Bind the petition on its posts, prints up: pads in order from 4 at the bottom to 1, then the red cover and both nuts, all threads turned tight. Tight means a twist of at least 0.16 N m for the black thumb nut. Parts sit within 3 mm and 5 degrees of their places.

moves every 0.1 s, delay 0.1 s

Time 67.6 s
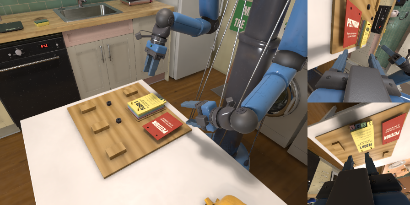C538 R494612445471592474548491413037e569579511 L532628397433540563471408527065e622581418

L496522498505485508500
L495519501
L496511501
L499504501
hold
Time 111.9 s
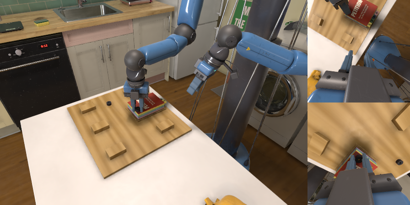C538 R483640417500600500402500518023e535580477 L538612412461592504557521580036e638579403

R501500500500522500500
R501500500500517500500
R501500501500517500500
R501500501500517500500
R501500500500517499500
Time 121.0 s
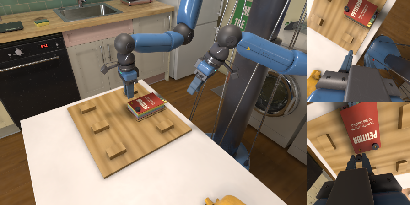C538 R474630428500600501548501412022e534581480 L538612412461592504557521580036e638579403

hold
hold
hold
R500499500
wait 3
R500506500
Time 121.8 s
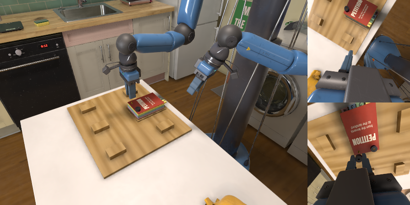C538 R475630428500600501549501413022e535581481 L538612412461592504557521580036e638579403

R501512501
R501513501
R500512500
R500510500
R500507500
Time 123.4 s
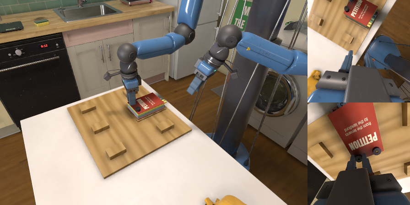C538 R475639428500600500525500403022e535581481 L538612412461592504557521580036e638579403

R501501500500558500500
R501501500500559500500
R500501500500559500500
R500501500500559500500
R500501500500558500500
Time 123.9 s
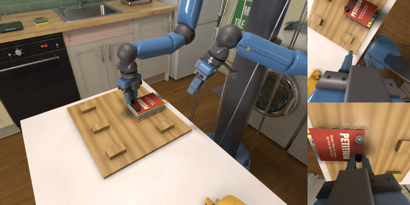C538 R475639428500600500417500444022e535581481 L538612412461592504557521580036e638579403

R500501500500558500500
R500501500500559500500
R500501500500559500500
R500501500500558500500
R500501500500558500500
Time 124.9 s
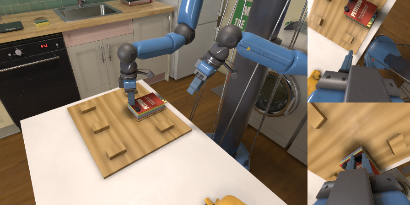C538 R475639428500600500498500600022e535581481 L538612412461592504557521580036e638579403

R500501500500558500500
R500501500500559500500
R500501500500559500500
R500501500500558500500
R500501500500558500500
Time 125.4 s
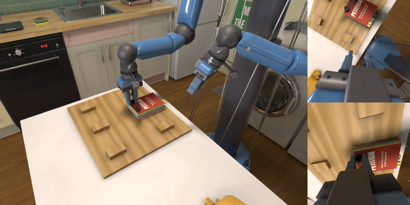C538 R475639428500600500589500545022e535581481 L538612412461592504557521580036e638579403

R500501500500558500500
R500501500500558500500
R500501500500555500500
R500501500500534500500
hold
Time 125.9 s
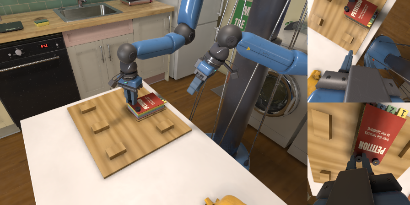C538 R475639428500600500583500444022e535581481 L538612412461592504557521580036e638579403

hold
R500501500500500500500
hold
R500501500500499500510
hold
R500501500500497500500
R500501500500492500500
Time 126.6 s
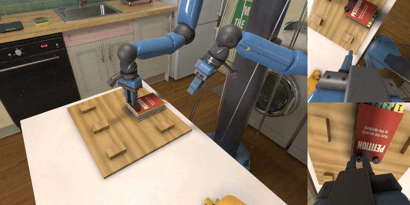C538 R475639428500600500582500443030e535581481 L538612412461592504557521580036e638579403

R500500500500485500500
R501500501500468500500
R501500501500452500500
R500499500500445500500
R500499500500443500500
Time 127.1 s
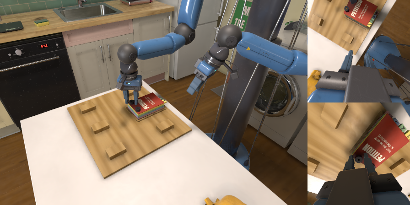C538 R475640428500600500600500498032e535581481 L538612412461592504557521580036e638579403

R500500500500443500500
R500500500500443500500
R500500500500443500500
R500500500500443500500
R500500500500443500500
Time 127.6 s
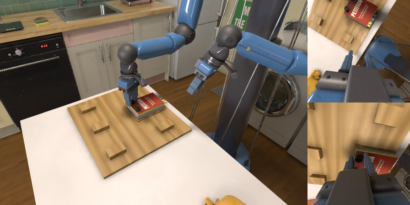C538 R475640428500600500547500588032e535581481 L538612412461592504557521580036e638579403

R500499500500443500500
R500499500500443500500
R500500500501443500500
R500500500501443500500
R500500500500444499500
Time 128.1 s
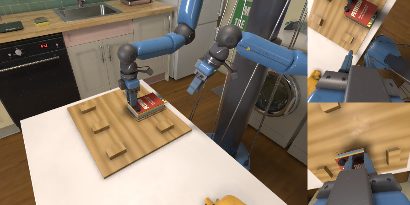C538 R475640428500600500443500582032e535581481 L538612412461592504557521580036e638579403

R500500500500444499500
R500499500500443500500
R500499500500443500500
R500500500500443500500
R500500500500443500500
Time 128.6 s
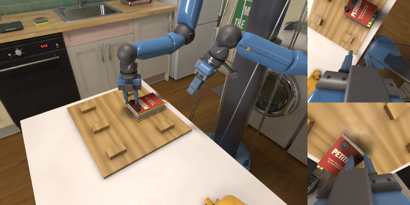C538 R475639428500600501401500487032e535581481 L538612412461592504557521580036e638579403

R500499500500443500500
R500499500500443500500
R500500500499443500500
R501500500499443500500
R501500500500443500500
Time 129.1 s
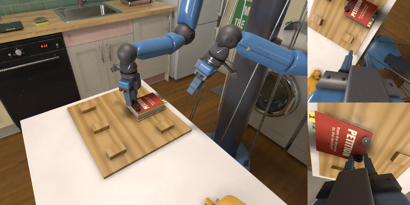C538 R475639428500600500466500406032e535581481 L538612412461592504557521580036e638579403

R500500500500443500500
R500499500500447500500
R500499500500468500500
R500500500500489500500
hold
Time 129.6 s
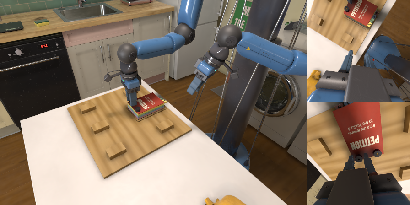C538 R475639428500600500547500412032e535581481 L538612412461592504557521580036e638579403

hold
R500500500500502500468
R500500500500503500500
R500500500500507500500
R500499500500514500500
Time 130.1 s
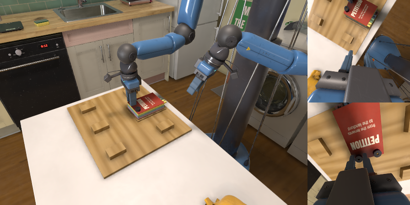C538 R475639428500600500544500410022e535581481 L538612412461592504557521580036e638579403

R500499500500532500500
R500499500500549500500
R500499500500555500500
R500500500500557500500
R500500500500557500500
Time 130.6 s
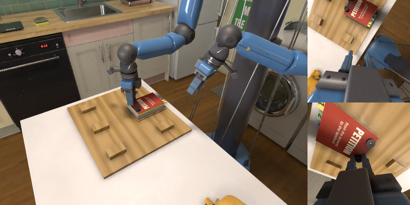C538 R475639428500600500468500405022e535581481 L538612412461592504557521580036e638579403

R500500500500557500500
R500500500500557500500
R500500500500557500500
R500500500500557500500
R500500500500557500500
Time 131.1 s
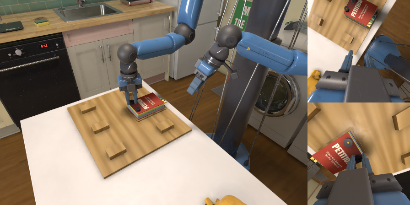C538 R475640428500600500401500485022e535581481 L538612412461592504557521580036e638579403

R500500500500557500500
R500500500500558500500
R500500500500558500500
R500500500500557500500
R500500500500557500500
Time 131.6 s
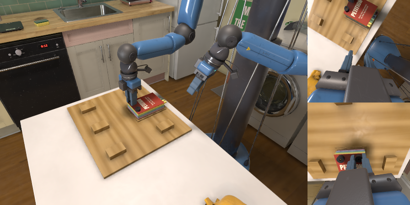C538 R475640428500600500442500582022e535581481 L538612412461592504557521580036e638579403

R500500500500557500500
R500500500500557500500
R500500500500557500500
R500500500500557500500
R500500500500557500500
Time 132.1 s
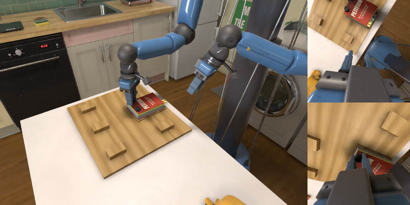C538 R475640428500600500546500589022e535581481 L538612412461592504557521580036e638579403

R500500500500557500500
R500500500500557500500
R500500500500557500500
R500500500500557500500
R500500500500557500500
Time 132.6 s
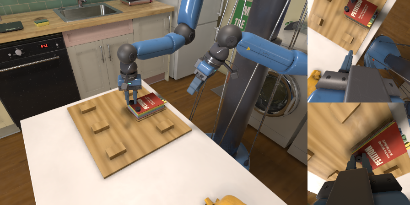C538 R475640428500600500600500499022e535581481 L538612412461592504557521580036e638579403

R500500500500553500500
R500500500500533500500
R500500500500512500500
hold
hold
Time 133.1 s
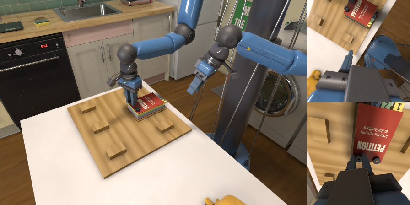C538 R475640428500600500580500441022e535581481 L538612412461592504557521580036e638579403

R500500500500498500510
R500500500500497500500
R500500500500493500500
R500500500500486500500
R500500500500468500500
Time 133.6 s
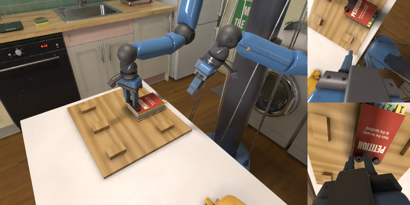C538 R475640428500600500585500448032e535581481 L538612412461592504557521580036e638579403

R500499500500451500500
R500499500500444500500
R500500500500443500500
R501500500500443500500
R501500501500443500500
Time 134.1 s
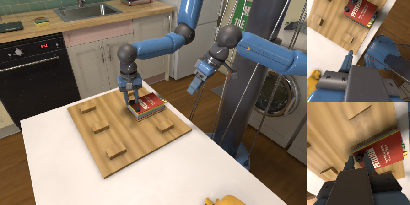C538 R475640428500600500592500540032e535581481 L538612412461592504557521580036e638579403

R500500501500443500500
R500500500500443499500
R500500500500443499500
R500500500500443500500
R500499500500443500500
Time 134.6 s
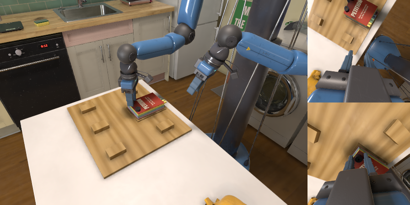C538 R475640428500600500506500600032e535581481 L538612412461592504557521580036e638579403

R500499500500443500500
R500500500500443500500
R500500500500443500500
R500500500500443500500
R500500500500443500500
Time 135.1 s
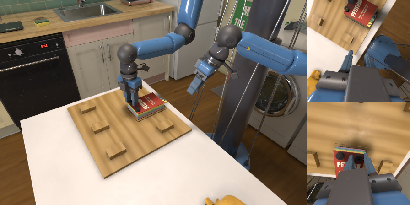C538 R475640428500600500414500551032e535581481 L538612412461592504557521580036e638579403

R500500500500443500500
R500499500500443500500
R500499500500443500500
R500500500500443500500
R500500500500443500500
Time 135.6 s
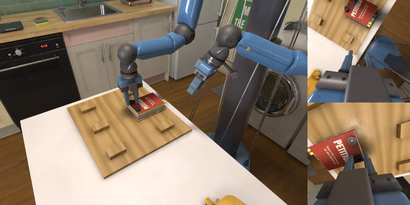C538 R475640428500600500415500447032e535581481 L538612412461592504557521580036e638579403

R500500500500443500500
R500500500500443500500
R500500500500443500500
R500499500500442500500
R500499500500446500500
